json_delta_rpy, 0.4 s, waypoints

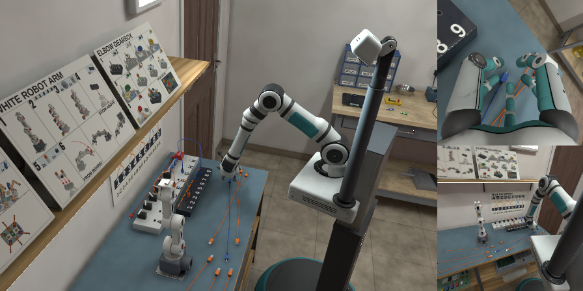R 587 -20 63, 33 -59 -73, -94 -27 -21, 45, tips 0 -31 146, 29 -10 146, 18 25 146, -18 25 147, -29 -9 146. Base. Camera -232 1455 1289, 44 -72 -53, -84 -54 5

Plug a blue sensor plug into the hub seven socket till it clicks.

{"arm": {"position": {"x": -0.1, "y": -0.2, "z": -11.8}, "rotation": {"roll": -0.5, "pitch": 0.2, "yaw": 0.8}, "thumb": {"thumb_x": 0.0, "thumb_y": -0.1, "thumb_z": 0.0}, "index": {"index_x": 0.0, "index_y": -0.4, "index_z": 0.0}, "middle": {"middle_x": 0.0, "middle_y": 0.2, "middle_z": 0.1}, "ring": {"ring_x": 0.2, "ring_y": 0.2, "ring_z": 0.0}, "little": {"little_x": -0.3, "little_y": -0.1, "little_z": 0.1}}, "base": {"forward": 0.0, "left": 0.1, "turn_left": 0.0}}
